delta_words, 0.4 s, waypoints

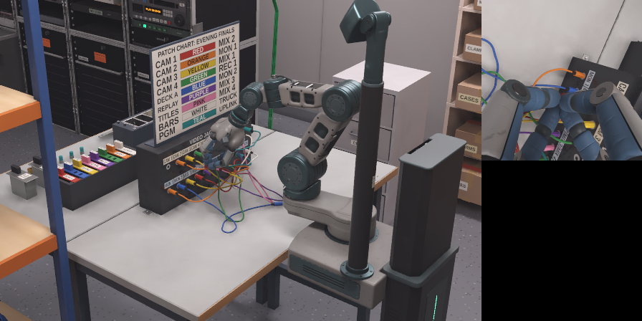R -92 958 2013, -50 86 11, -44 -36 82, 5, tips 0 -15 155, 9 0 153, 0 9 153, -15 0 155. Base. Camera 2016, 0 43 90, 100 0 0

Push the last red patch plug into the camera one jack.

R left 52 down 12 near 1 cw 24 tipright 1 close 5t500518489i477500483m500477483r529500480 B500500500
